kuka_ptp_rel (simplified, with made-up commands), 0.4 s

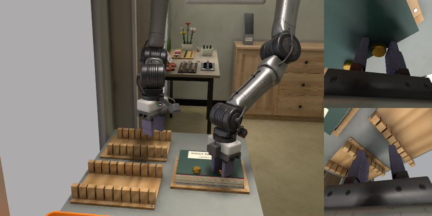R joints 6 5 -6 93 6 -98 129, 435 -228 173, 0 1 -100, 84 -54 0, 38. L joints 34 -4 -62 40 31 -65 -7, 478 -8 66, 0 -1 -100, 78 63 -1, 33. Torso joints 599. Camera 1449 -102 593, -94 -9 -32, -10 100 0

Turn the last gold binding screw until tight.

L: PTP_REL {A1 -2.44, A2 -1.35, A3 8.02, A4 0.32, A5 -6.97, A6 -1.46, A7 41.64}
